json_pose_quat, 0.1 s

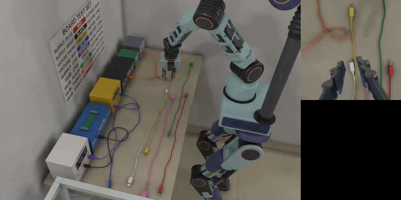R 397 -139 95, 8 -27 -96, -96 -28 -1, 29. Base. Camera 165 1074 1074, 19 -70 -68, -96 -27 0
{"arm": {"position": [0.397, -0.139, 0.095], "rotation": [0.083, 0.790, -0.596, 0.116], "gripper": 0.029}, "base": [0.000, 0.000, 0.000]}

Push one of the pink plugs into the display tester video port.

{"arm": {"position": [0.371, -0.105, 0.087], "rotation": [0.091, 0.750, -0.646, 0.104]}, "base": [0.000, 0.000, 0.001]}
